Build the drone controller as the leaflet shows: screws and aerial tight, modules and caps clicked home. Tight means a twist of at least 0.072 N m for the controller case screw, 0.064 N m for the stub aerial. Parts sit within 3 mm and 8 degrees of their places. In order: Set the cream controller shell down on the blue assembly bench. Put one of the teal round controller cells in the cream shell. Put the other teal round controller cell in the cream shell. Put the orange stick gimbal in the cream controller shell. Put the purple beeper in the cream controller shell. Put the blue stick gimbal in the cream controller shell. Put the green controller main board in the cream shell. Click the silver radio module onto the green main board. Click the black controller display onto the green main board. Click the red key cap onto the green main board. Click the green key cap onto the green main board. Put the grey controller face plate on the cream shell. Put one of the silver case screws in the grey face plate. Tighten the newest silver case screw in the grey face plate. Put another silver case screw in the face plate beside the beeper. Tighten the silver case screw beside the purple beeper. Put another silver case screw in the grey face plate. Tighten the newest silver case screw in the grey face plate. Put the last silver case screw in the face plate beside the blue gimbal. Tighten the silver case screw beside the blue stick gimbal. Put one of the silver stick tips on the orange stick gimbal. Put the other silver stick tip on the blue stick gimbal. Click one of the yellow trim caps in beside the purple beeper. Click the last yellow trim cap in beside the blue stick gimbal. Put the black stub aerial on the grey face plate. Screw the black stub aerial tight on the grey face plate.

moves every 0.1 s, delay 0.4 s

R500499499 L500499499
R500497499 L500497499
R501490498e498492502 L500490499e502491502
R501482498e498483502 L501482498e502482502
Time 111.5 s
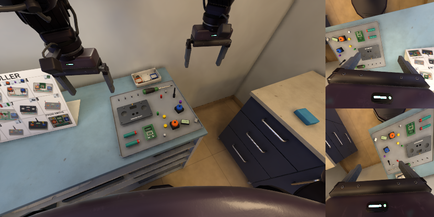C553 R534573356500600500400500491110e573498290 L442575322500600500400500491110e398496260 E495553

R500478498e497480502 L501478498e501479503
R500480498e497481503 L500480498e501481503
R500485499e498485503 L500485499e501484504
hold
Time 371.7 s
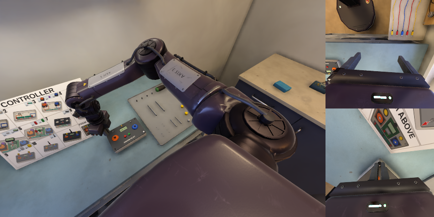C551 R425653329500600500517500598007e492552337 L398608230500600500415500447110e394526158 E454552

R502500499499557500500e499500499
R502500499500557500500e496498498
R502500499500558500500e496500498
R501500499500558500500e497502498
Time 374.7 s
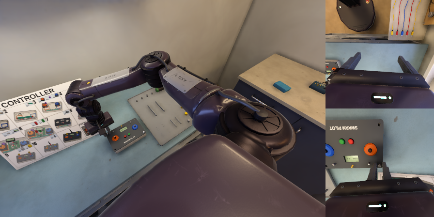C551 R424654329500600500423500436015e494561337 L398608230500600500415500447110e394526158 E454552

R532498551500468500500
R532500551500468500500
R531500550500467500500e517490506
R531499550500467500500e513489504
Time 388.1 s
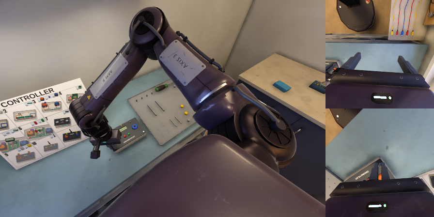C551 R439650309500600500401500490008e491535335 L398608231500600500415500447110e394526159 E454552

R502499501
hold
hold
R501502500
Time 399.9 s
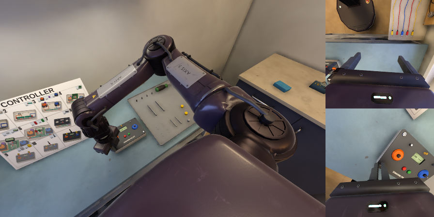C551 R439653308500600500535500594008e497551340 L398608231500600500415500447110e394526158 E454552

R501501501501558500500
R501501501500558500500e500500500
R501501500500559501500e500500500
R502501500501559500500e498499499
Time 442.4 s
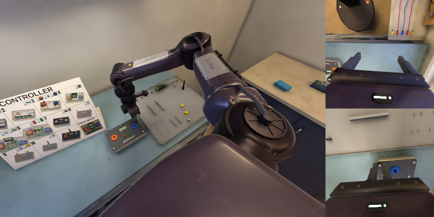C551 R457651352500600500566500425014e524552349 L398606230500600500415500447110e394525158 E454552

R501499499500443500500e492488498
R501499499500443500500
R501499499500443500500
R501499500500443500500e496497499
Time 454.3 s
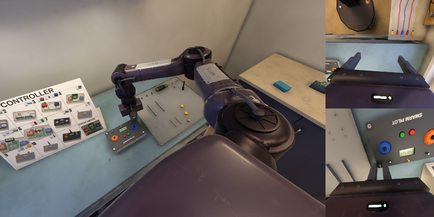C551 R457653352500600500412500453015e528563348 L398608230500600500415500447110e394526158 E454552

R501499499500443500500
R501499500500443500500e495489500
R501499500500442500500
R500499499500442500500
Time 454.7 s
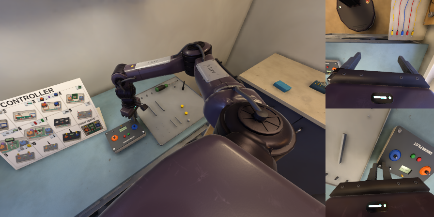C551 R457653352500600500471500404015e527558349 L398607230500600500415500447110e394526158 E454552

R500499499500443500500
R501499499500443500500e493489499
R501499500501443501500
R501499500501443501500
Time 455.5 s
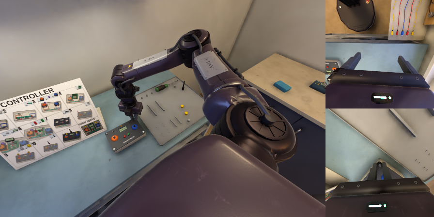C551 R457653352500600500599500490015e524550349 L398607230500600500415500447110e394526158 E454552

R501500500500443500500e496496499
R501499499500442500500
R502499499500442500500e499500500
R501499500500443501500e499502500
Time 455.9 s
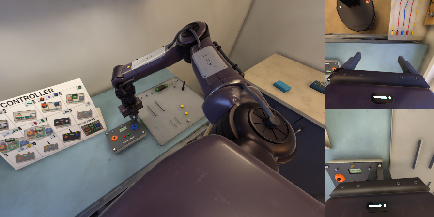C551 R457653352500600500578500562015e521545348 L398608230500600500415500447110e394526158 E454552

R501501500500443500500e498501500
R500500500500443500500e498503500
R501499500500447500485
R501499499500467500500
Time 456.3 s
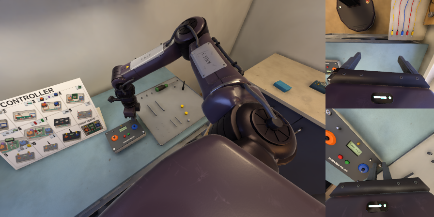C551 R457653352500600500490500599015e520543348 L398607230500600500415500447110e394526158 E454552

hold
R502500499500499500500
hold
hold
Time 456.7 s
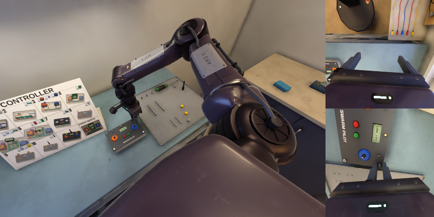C551 R457653352500600500418500558015e520543348 L398607230500600500415500447110e394526158 E454552

R501500500500504500500
R501500500500524500500
R501500500500546500500
R501500500500556500500
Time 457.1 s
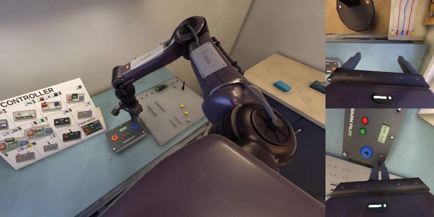C551 R457653352500600500413500550008e520542348 L398607230500600500415500447110e394526158 E454552

R502500500500558500500
R502500500500557500500
R502500500500557500500
R501500500500558500500
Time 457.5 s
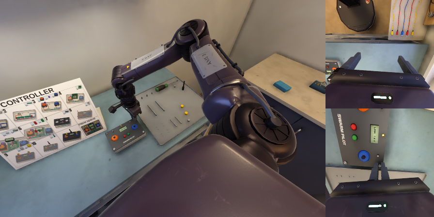C551 R457653352500600500437500578007e521545348 L398607230500600500415500447110e394526158 E454552

R501500500500558500500
R501500499500557500500e500509500
R501500499500557500500
R501500499500557500500
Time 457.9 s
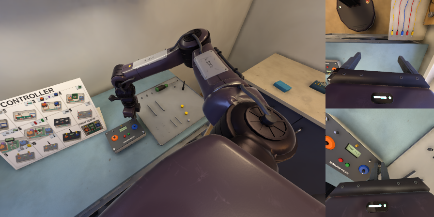C551 R457653352500600500520500598007e524551349 L398607230500600500415500447110e394526158 E454552

R501500499500558500500
R501500499500558500500e500507499
R501500499500557500500
R501500499500557500500
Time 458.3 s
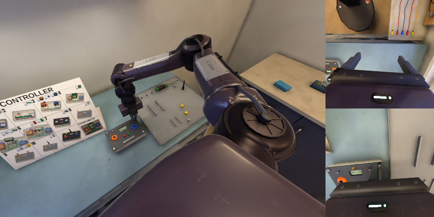C551 R457652352500600500589500546007e525554349 L398607230500600500415500447110e394526158 E454552

R501500499500558500500e500505499
R501500499500558500500e497498500
R501500499500557500500
R501500500500557500500e497500500
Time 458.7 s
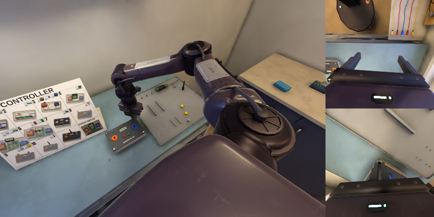C551 R457653352500600500592500461007e526559349 L398607230500600500415500447110e394526158 E454552

R501500500500558501500
R501500500500558501500e499503499
R501500500500558500500e497500499
R501500500499557500500
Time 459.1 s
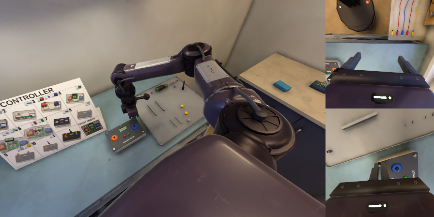C551 R457652352500600500528500404007e527560349 L398607230500600500415500447110e394526158 E454552

R501500500500553500500e498504500
R501500500500533500500
R501500500500511501500
hold
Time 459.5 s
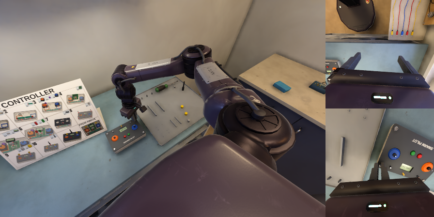C551 R457654352500600500443500418007e527561348 L398608230500600500415500447110e393526158 E454552

R501500500500500500500
hold
hold
R501500500500500500510
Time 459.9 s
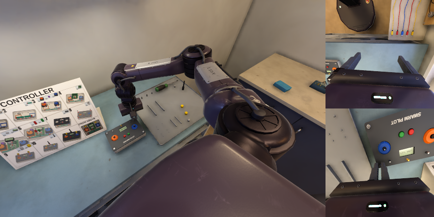C551 R457653352500600500410500457007e527561349 L398607231500600500415500447110e394526158 E454552

R501500500500500500507
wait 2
R501500499500496500500
R501499499501475500500
R500499499501453500500
R500499500500445500500
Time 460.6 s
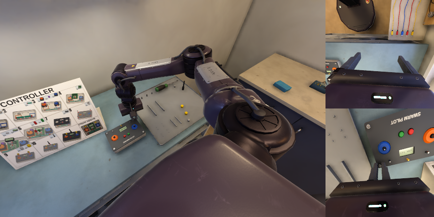C551 R457653352500600500410500457017e527561349 L398607231500600500415500447110e394526158 E454552

R501499500500443500500e496491500
R502499500500442500500
R501499499500442500500
R501500499500442500500e493490501
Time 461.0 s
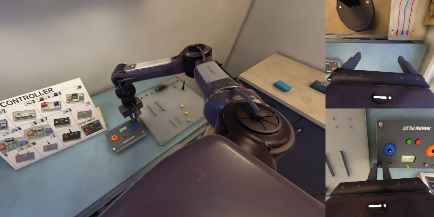C551 R457653352500600500432500427014e527560348 L398607230500600500415500447110e394526158 E454552

R500499499500443500500 Le500501502
R501498499500443500500
R501499500500443500500
R502500500501442500500
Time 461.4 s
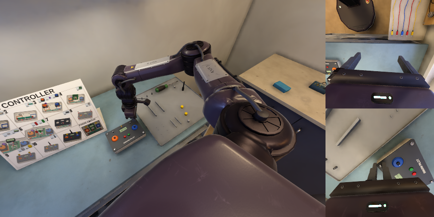C551 R457654352500600500514500401014e526558349 L398609230500600500415500447110e393526158 E454552

R501498500500442500500
R501499499500443500500
R500499499500443500500
R501500499500442500500e492489498
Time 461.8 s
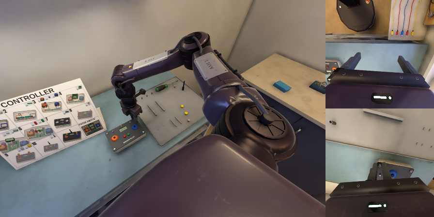C551 R457653352500600500585500447014e524552349 L398608230500600500415500447110e394526158 E454552

R501500500500442500500
R501499499500443500500
R501499500500443501500e497495499
R501500500500442500500e498502500
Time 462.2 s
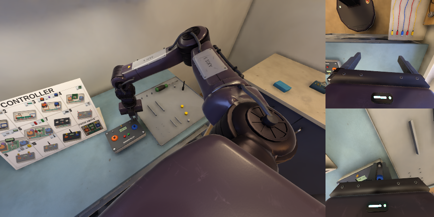C551 R457653352500600500594500533014e522548348 L398608230500600500415500447110e394526158 E454552

R501500500500442500500
R501500499500442500500e499501500
R501499499500443500500e499503500
R501499500500443500500e499501500
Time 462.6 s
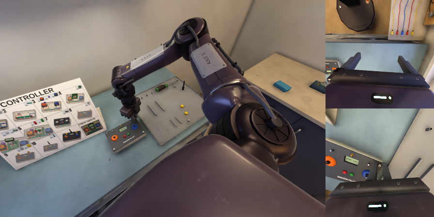C551 R457653352500600500534500594014e520543348 L398607230500600500415500447110e394526158 E454552

R501499500500446500486
R501500500500467500500
R501499499500489500500
hold
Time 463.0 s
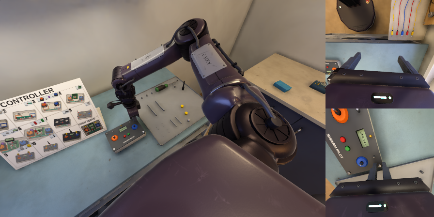C551 R457653352500600500449500586014e520544348 L398607230500600500415500447110e394526158 E454552

R501499499500500500500
hold
R500500499500504500500
R500500499500525500500
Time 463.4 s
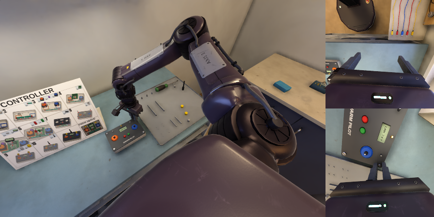C551 R457653352500600500413500549009e520542348 L398607230500600500415500447110e394526158 E454552

R500500499500546500500
R501500500500556501500
R500500500500558501500
R500500500500558500500
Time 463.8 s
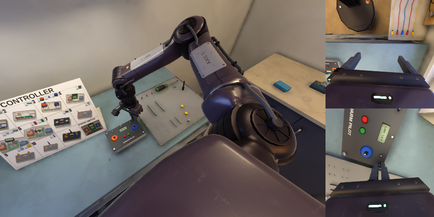C551 R457653352500600500414500551007e519542348 L398607230500600500415500447110e394526158 E454552

R500500500500558500500
R501500500500558501500
R501500500501558501500e502509501
R501500500500557500500
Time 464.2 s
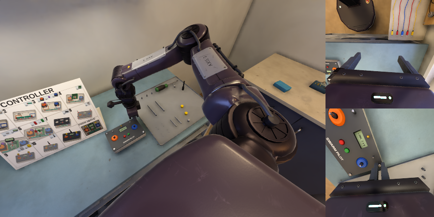C551 R457653352500600500475500597007e522548349 L398607230500600500415500447110e394526158 E454552

R501499500500557500500
R501499500500558500500
R501500500500558500500
R501499500500557500500e501508499
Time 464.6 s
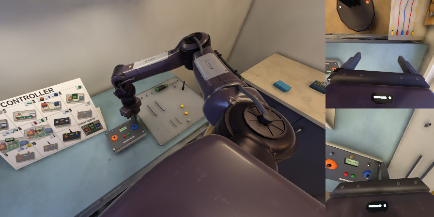C551 R457653352500600500560500580007e524552349 L398607230500600500415500447110e394526158 E454552

R502499500500557500500
R502499500500558500500
R501499500500558500500e499505499
R501499500500558500500e496498500
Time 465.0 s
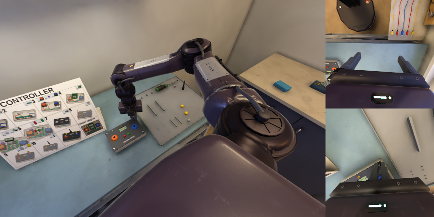C551 R457653352500600500600500504007e526557349 L398607230500600500415500447110e394526158 E454552

R501499500500557500500
R501499499500557500500e497500500
R501499499500558500500
R501499499500558500500e496501500
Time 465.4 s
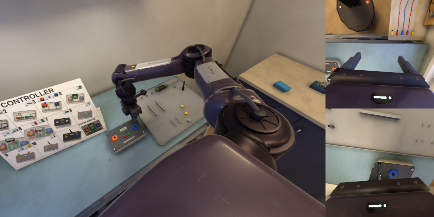C551 R457654352500600500567500425007e527561348 L398608230500600500415500447110e394526158 E454552

R501500499500558500500e497497500
R501500499500558500500
R501500499500554500500
R501500499500534501500
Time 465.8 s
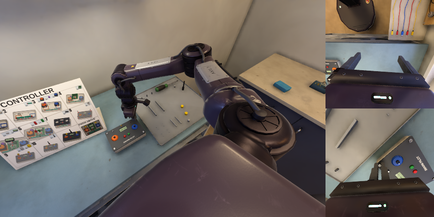C552 R457653352500600500485500401008e527561348 L398607230500600500415500447110e394526158 E454552

hold
hold
hold
hold
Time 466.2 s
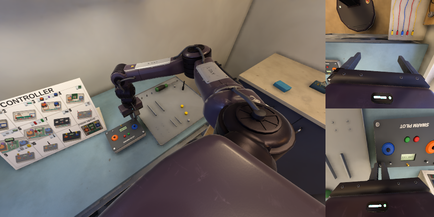C551 R457653352500600500415501447008e527562348 L398607230500600500415500447110e394526158 E454552

R500500499500500500510
R500500499500500500507
hold
hold
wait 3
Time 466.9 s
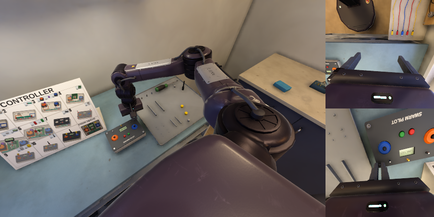C551 R457653352500600501410500456007e527562348 L398607230500600500415500447110e394526158 E454552

hold
hold
R501499500
R501499501
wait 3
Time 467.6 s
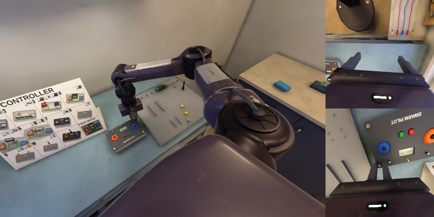C551 R457653352500600501410500456014e527562348 L398607230500600500415500447110e394526158 E454552

R504490500e500492501
R509481500500501500500e507485502
R529483500500502500500e524483503
R550491500500503500510 Le500499502
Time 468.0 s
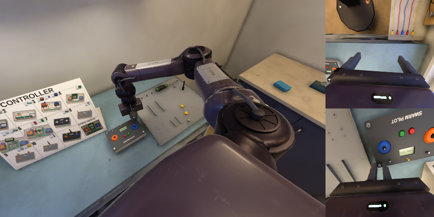C551 R457653352500600501410500456014e527562348 L398607230500600500415500447110e394526158 E454552

R561495501499504500500
R562498502499504500500
R562501501500504500500
R561500500500504500500
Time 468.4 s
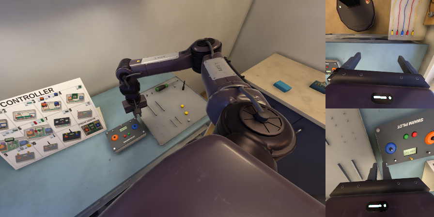C551 R466647353500600501409500458014e534556349 L398607230500600500415500447110e394525158 E454552

R561500500500504499500
R561499500500504499500
R561499501500504500500
R560501501500504500500
